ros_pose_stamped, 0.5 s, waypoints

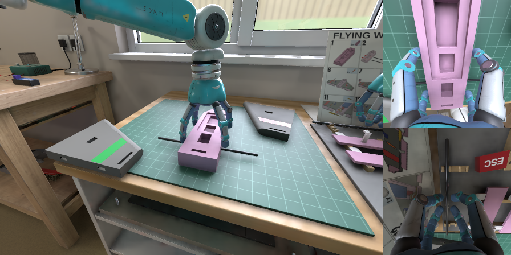R 592 -471 44, 1 1 -100, -50 87 0, 23, tips 0 -19 123, 18 0 123, 0 18 124, -19 0 124. L 518 -19 40, -3 -7 -100, 50 -86 5, 117, tips 0 64 124, 65 0 124, 0 -66 124, -66 0 124. Base. Head 3 28. Camera 169 4 232, 88 4 -46, 5 -100 0
right_pose: {position: {x: 0.5922, y: -0.4711, z: 0.0441}, orientation: {x: -0.256, y: 0.967, z: 0.002, w: 0.007}}
right_gripper: {position: 0.0234}
right_thumb: {thumb_x: 0.0000, thumb_y: -0.0186, thumb_z: 0.1234}
right_index: {index_x: 0.0184, index_y: 0.0000, index_z: 0.1232}
right_middle: {middle_x: 0.0000, middle_y: 0.0182, middle_z: 0.1236}
right_ring: {ring_x: -0.0185, ring_y: 0.0000, ring_z: 0.1236}
left_pose: {position: {x: 0.5182, y: -0.0187, z: 0.0405}, orientation: {x: 0.965, y: 0.260, z: -0.023, w: 0.032}}
left_gripper: {position: 0.1167}
left_thumb: {thumb_x: 0.0000, thumb_y: 0.0644, thumb_z: 0.1238}
left_index: {index_x: 0.0653, index_y: 0.0000, index_z: 0.1242}
left_middle: {middle_x: 0.0000, middle_y: -0.0657, middle_z: 0.1242}
left_ring: {ring_x: -0.0657, ring_y: 0.0000, ring_z: 0.1240}
base: {forward: 0.0000, left: 0.0000, turn_left: 0.000}
head: {pan: 0.049, tilt: 0.481}

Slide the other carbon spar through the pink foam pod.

right_pose: {position: {x: 0.5972, y: -0.4541, z: 0.0437}, orientation: {x: -0.252, y: 0.968, z: 0.003, w: 0.003}}
right_gripper: {position: 0.0233}
right_thumb: {thumb_x: 0.0000, thumb_y: -0.0182, thumb_z: 0.1230}
right_index: {index_x: 0.0186, index_y: 0.0000, index_z: 0.1232}
right_middle: {middle_x: 0.0000, middle_y: 0.0183, middle_z: 0.1236}
right_ring: {ring_x: -0.0186, ring_y: 0.0000, ring_z: 0.1236}
left_pose: {position: {x: 0.5181, y: -0.0186, z: 0.0406}, orientation: {x: 0.965, y: 0.260, z: -0.023, w: 0.033}}
left_gripper: {position: 0.1159}
left_thumb: {thumb_x: 0.0000, thumb_y: 0.0641, thumb_z: 0.1240}
left_index: {index_x: 0.0650, index_y: 0.0000, index_z: 0.1243}
left_middle: {middle_x: 0.0000, middle_y: -0.0654, middle_z: 0.1243}
left_ring: {ring_x: -0.0649, ring_y: 0.0000, ring_z: 0.1236}
